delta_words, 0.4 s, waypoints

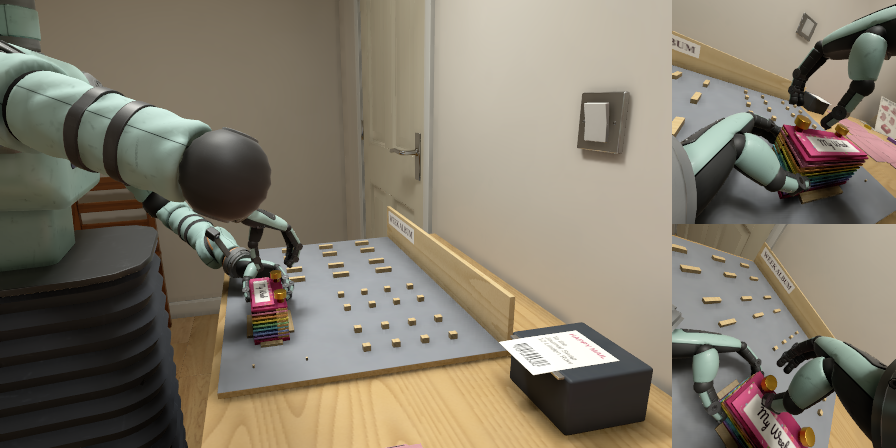R -125 282 774, 0 100 0, 92 0 40, 40, tips 13 13 104, 20 66 105, 5 66 105. L -144 346 781, 17 34 -92, -98 0 -18, 51, tips 13 -6 105, 18 -70 105, 3 -70 105. Base. Camera 392, -1 27 96, 100 4 0

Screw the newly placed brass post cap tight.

R right 0 open 14t500479500i495519500m499472469 L right 0 tipaway 0 close 15t501484499i499511499m500507499 B500500500
